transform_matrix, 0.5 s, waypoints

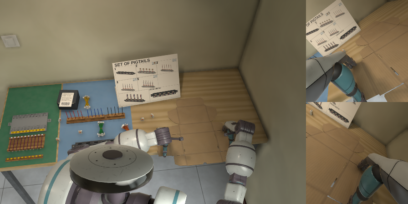R 796 -400 828, -9 -5 -99, 92 38 -11, 119, tips 21 -14 152, 30 130 154, 5 130 154. L 638 -35 828, -10 -5 -99, -91 -40 11, 119, tips 21 14 152, 30 -130 154, 5 -130 154. Base. Camera -302 -231 2403, 61 17 -78, 28 -96 1
right matrix: -0.387 0.917 -0.095 0.796 0.922 0.383 -0.053 -0.400 -0.012 -0.108 -0.994 0.828; gripper: 0.119; thumb: 0.021 -0.014 0.152; index: 0.030 0.130 0.154; middle: 0.005 0.130 0.154
left matrix: 0.399 -0.912 -0.101 0.638 -0.917 -0.396 -0.046 -0.035 0.002 0.111 -0.994 0.828; gripper: 0.119; thumb: 0.021 0.014 0.152; index: 0.030 -0.130 0.154; middle: 0.005 -0.130 0.154
base: 0.000 0.000 0.000

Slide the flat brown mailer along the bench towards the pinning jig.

right matrix: -0.400 0.910 -0.105 0.792 0.916 0.397 -0.048 -0.379 -0.002 -0.115 -0.993 0.846; middle: 0.007 0.131 0.154
left matrix: 0.413 -0.905 -0.101 0.640 -0.910 -0.405 -0.092 -0.016 0.043 0.130 -0.991 0.845; middle: 0.006 -0.130 0.155
